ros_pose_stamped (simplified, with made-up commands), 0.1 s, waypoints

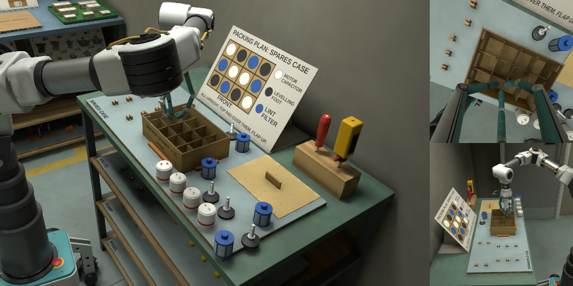R 498 -128 125, 0 0 -100, 4 -100 0, 14, tips 0 -13 199, 11 7 200, -12 7 199. Base. Camera 112 -1102 764, 39 72 -57, 90 -44 7
pose: {position: {x: 0.4978, y: -0.1278, z: 0.1248}, orientation: {x: -1.000, y: -0.022, z: -0.001, w: 0.000}}
gripper: {position: 0.0143}
thumb: {thumb_x: 0.0000, thumb_y: -0.0134, thumb_z: 0.1995}
index: {index_x: 0.0113, index_y: 0.0070, index_z: 0.1996}
middle: {middle_x: -0.0119, middle_y: 0.0074, middle_z: 0.1993}
base: {forward: 0.0000, left: 0.0000, turn_left: 0.000}

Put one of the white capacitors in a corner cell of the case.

pose: {position: {x: 0.4654, y: -0.1862, z: 0.1216}, orientation: {x: -0.998, y: 0.069, z: -0.001, w: 0.001}}
gripper: {position: 0.0366}
thumb: {thumb_x: 0.0000, thumb_y: -0.0273, thumb_z: 0.1995}
index: {index_x: 0.0233, index_y: 0.0140, index_z: 0.1996}
middle: {middle_x: -0.0239, middle_y: 0.0134, middle_z: 0.1993}
base: {forward: -0.0001, left: -0.0009, turn_left: 0.000}
